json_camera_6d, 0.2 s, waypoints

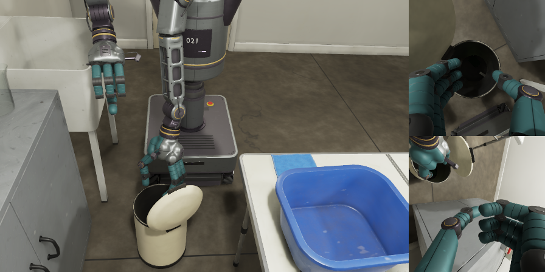R -326 -102 1169, 14 99 -6, 22 -9 -97, 0, tips 0 0 232, 37 18 173, 0 18 173, -37 18 173. L -202 216 1434, -23 93 30, -91 -31 26, 88, tips 0 60 232, 37 -57 235, 0 -57 235, -37 -57 235. Camera 1546, 7 -76 -64
{"right": {"position": [-0.326, -0.102, 1.169], "rotation": [0.965, -0.118, 0.234, 0.224, -0.091, -0.970], "gripper": 0.000, "thumb": [0.000, 0.000, 0.232], "index": [0.037, 0.018, 0.173], "middle": [0.000, 0.018, 0.173], "ring": [-0.037, 0.018, 0.173]}, "left": {"position": [-0.202, 0.216, 1.434], "rotation": [-0.336, 0.210, -0.918, -0.913, -0.313, 0.263], "gripper": 0.088, "thumb": [0.000, 0.060, 0.232], "index": [0.037, -0.057, 0.235], "middle": [0.000, -0.057, 0.235], "ring": [-0.037, -0.057, 0.235]}}

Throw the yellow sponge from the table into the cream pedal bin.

{"right": {"position": [-0.326, -0.102, 1.169], "rotation": [0.965, -0.116, 0.235, 0.226, -0.091, -0.970], "gripper": 0.000, "thumb": [0.000, 0.000, 0.231], "index": [0.037, 0.018, 0.173], "middle": [0.000, 0.020, 0.174], "ring": [-0.037, 0.018, 0.173]}, "left": {"position": [-0.219, 0.135, 1.410], "rotation": [-0.341, 0.221, -0.913, -0.912, -0.313, 0.265], "gripper": 0.088, "thumb": [0.000, 0.060, 0.232], "index": [0.037, -0.058, 0.234], "middle": [0.000, -0.057, 0.235], "ring": [-0.037, -0.057, 0.234]}}
